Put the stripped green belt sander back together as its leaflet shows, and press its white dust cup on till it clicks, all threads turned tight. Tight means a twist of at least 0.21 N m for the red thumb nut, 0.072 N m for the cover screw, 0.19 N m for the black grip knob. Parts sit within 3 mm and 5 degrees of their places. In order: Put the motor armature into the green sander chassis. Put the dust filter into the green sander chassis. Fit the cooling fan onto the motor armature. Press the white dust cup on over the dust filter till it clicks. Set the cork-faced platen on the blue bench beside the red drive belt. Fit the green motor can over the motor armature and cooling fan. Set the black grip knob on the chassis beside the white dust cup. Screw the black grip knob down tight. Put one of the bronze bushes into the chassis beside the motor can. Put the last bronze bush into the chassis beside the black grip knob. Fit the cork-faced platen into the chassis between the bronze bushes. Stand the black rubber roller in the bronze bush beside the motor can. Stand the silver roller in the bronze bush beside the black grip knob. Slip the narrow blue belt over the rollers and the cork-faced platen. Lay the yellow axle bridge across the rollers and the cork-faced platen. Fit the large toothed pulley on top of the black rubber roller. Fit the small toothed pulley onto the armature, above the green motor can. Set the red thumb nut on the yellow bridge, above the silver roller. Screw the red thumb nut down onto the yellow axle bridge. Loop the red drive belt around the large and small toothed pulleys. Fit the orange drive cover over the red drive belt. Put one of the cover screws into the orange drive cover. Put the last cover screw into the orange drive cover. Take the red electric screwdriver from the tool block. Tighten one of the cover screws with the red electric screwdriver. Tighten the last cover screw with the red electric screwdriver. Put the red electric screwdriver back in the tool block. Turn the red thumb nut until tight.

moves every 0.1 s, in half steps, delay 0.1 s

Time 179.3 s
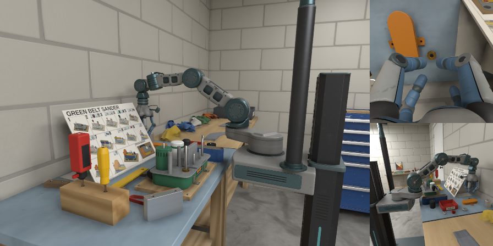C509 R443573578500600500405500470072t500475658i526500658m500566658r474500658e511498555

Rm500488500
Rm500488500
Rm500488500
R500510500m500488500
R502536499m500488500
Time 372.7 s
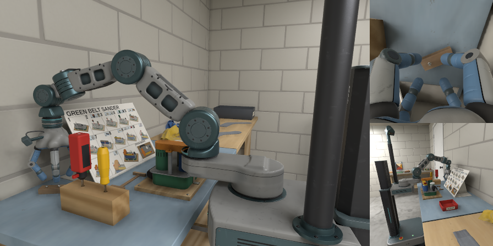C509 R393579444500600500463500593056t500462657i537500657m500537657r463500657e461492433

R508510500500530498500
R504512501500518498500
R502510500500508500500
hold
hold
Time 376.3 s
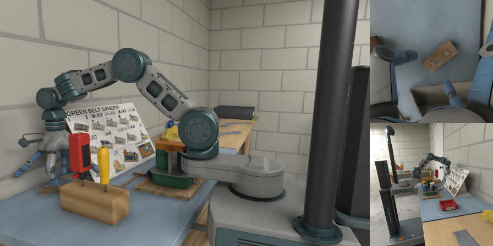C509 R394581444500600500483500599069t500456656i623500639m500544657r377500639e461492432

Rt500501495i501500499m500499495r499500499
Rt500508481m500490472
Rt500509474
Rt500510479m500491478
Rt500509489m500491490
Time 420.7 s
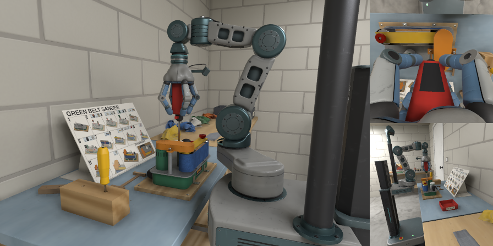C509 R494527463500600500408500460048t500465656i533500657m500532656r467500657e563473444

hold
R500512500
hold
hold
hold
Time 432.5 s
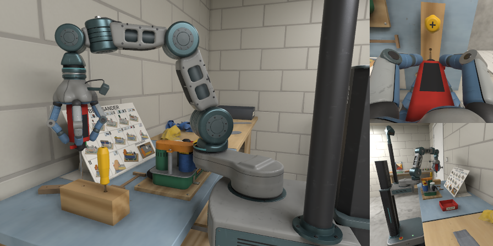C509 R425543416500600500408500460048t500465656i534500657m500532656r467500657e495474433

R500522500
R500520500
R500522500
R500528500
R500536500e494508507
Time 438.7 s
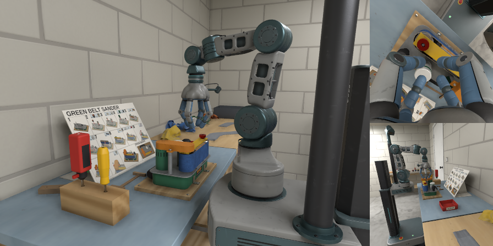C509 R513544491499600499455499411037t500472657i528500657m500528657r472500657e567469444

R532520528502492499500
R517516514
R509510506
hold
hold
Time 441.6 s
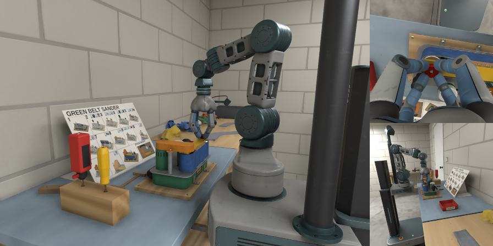C509 R518555495500600500407500464019t500481656i519500657m500519657r481500656e565469444

R498498500500606500500
R498498501500604500500
R500498502500590500500
R498498501500578500500
R498498501500572500500
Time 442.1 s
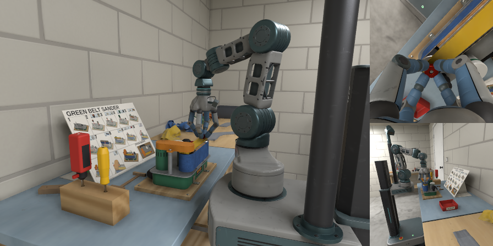C509 R518555495500600500414500551019t500481656i519500657m500519657r481500656e563469442

R498498501500572500500
R498498501500572500500
R498498501500570500500e495502497
R498498501500570500500
R498498501500570500500
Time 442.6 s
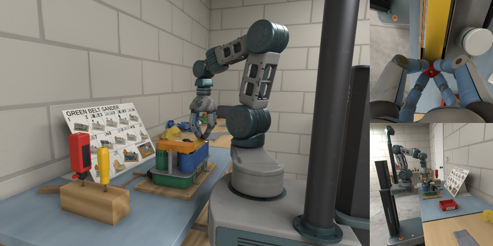C509 R518555495500600500462500593019t500481656i519500657m500519657r481500656e561470440

R498498501500572500500
R498498501500572500500
R498498501500570500500
R498498501500570500500
R498498501500572500500e489500495
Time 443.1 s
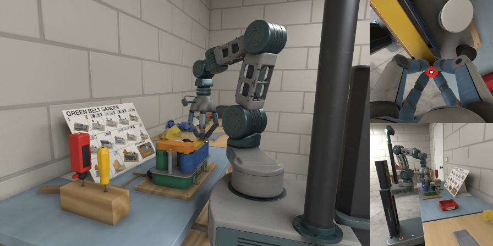C509 R518555495500600500527500596019t500481656i519500657m500519657r481500656e557470438

R498498501500572500500
R498498501500570500500
R498498501500570500500
R498498501500570500500
R498498501500572500500
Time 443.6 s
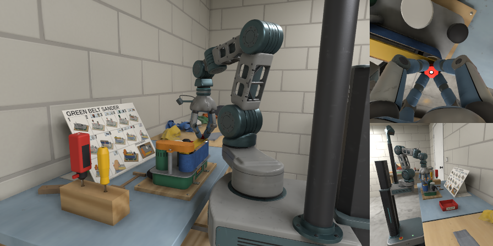C509 R518555495500600500580500560019t500481656i519500657m500519657r481500656e553471435

R498498501500572500500e485502492
R498498501500566500500
R500498502500542500500
hold
hold
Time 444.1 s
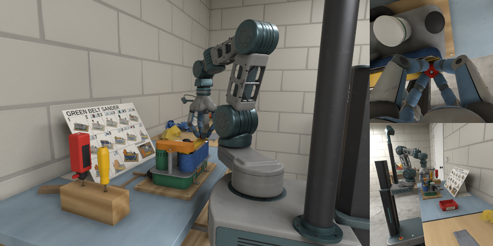C509 R518555495500600500599500513019t500481656i519500657m500519657r481500656e550471434

hold
R498498501500514500500
R498498501500532500500
R500498502500552500500
R500498502500564500500
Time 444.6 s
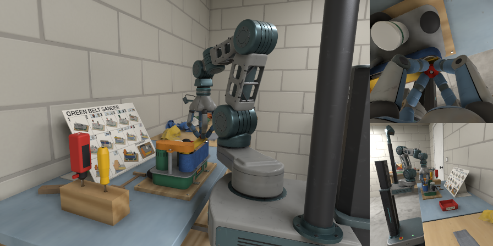C509 R518555495500600500600500491019t500481656i519500657m500519657r481500656e548471433

R498498501500570500500e483502492
R498498501500566500500
R500498502500542500500
hold
hold
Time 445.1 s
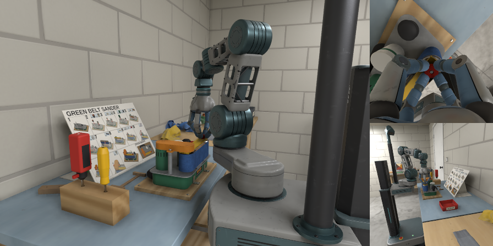C509 R518555495500600500586499449019t500481656i519500657m500519657r481500656e545472431

hold
R500498502502516500500t500511494i481501490m501481490r518501490
R500496500502522500500t500499500i499500500m500499500r499500500
R500496500500478500500t500498500i502500500m500502500r498500500
R500498500500420502500t500496500i504500500m500504500r496500500
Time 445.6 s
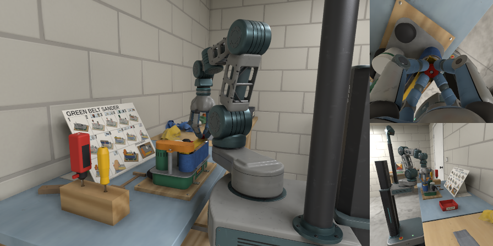C509 R518555495500600500583500444022t500480657i521500658m500521658r479500657e545472431

R500498500500390502500i503500499m500503499e537498517
R502500500500386500500
R502500500500386500500
R500500500500386500500t500499500i502500500m500502500r499500500
R500500500500386500500r498500500
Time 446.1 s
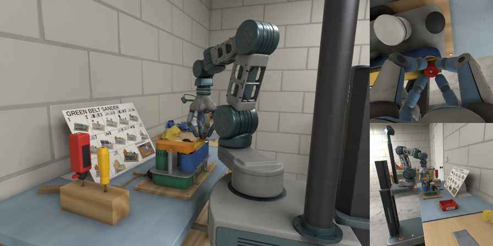C509 R518555495500600500593500538029t500476656i524500657m500524657r476500657e553471435

R500500500500392500500t500503501i496500500m500496500r503500501e528496519
R500500500500418502500t500502501i496500500m500496500r503500501
R500500500500448502500t500503501i496500500m500496500
R500500500500482500500t500504500i496500500m500496500r505500500
R500500500500506500500t500505500i495500500m500496500r505500500
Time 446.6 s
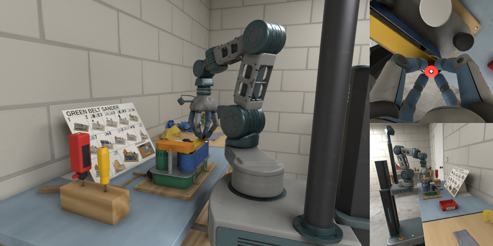C509 R518555495500600500543500590024t500478658i521500657m500521657r478500658e557471437

R500500500500512500500t500501500i499500500m500499500r502500500
Rt500509495i486500493m500486493r515500492
Rt500518489i473500483m500473484r528500483
Rt500524485i465500476m500465476r536500475
R500498500500502500500t500526484i462500472m500462472r539500471
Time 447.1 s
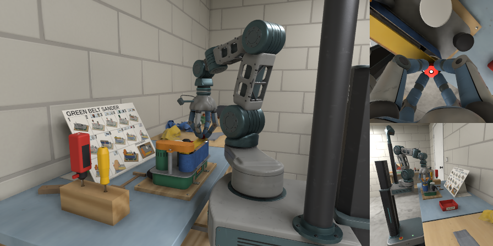C509 R518555495500600500548500588019t500481656i519500657m500519657r481500657e557471437

R500498500500516500500t500528482i459500468m500459468r541500467
R500498500500530500500i459500467r542500466
R500498500500538500500t500528481m500459467
R500498500500538500500
R500498500500540500500
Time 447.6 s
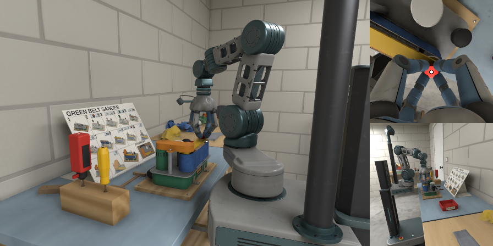C509 R518555495500600500565500576019t500481656i519500657m500519656r481500657e555471436

R500498500500538500500
R500498500500530500500
R500498500500520500500
R500498500500514500500
R500498500500514500500
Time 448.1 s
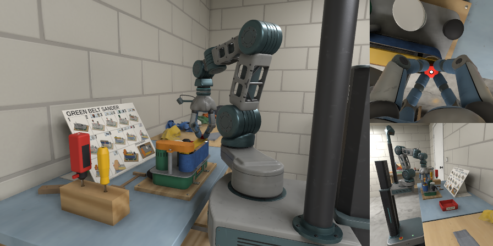C509 R518555495500600500582500557019t500481656i519500657m500519656r481500657e554471435

R500500500500498500500
hold
hold
hold
hold
Rt500520488i469500479m500469479r532500478
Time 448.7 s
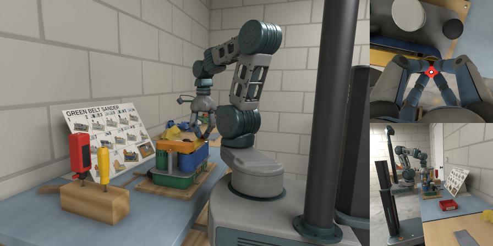C509 R518555495500600500582500558025t500478656i522500657m500522657r478500657e554471435

Rt500506497i490500495m500490495r510500495
Rt500499500i501500500m500501500r499500500
Rt500497500i503500500m500503500r497500500
Rt500497500i504500500m500504500r496500500
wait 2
Rt500498500i502500500m500502500r498500500
R500494500t500498501i502500500r498500500
R500476500t500498501m500502501r498500500
R500452500t500492501i508500501m500508501r492500500
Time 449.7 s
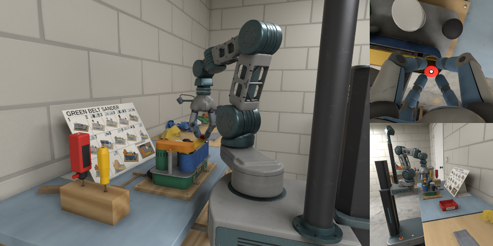C509 R518553495500600500582500557031t500475657i525500657m500525657r475500657e554471434

R500424500t500481500i519500500m500519500r481500500
R500406500t500482500i518500500m500518500
R500410500
R500424500
R500446500i502500500
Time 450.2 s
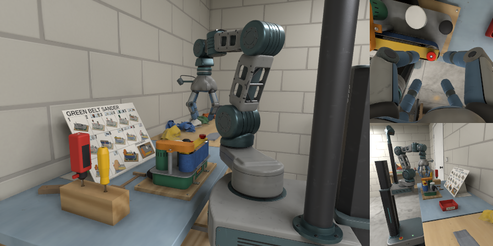C509 R518532495500600501582500558069t500456657i544500657m500544657r456500657e554472432

R500468500e502498509
R500486500
hold
hold
hold
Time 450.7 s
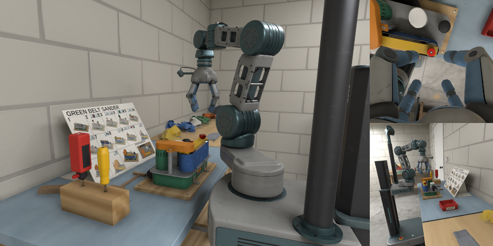C509 R519528495500600500582500557070t500456657i544500657m500544657r456500657e554472433

hold
hold
hold
hold
hold
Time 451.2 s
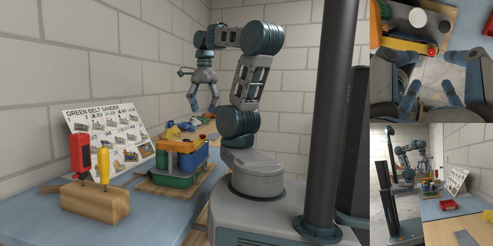C509 R519528495500600500582500557070t500456657i544500657m500544657r456500657e554472433

done
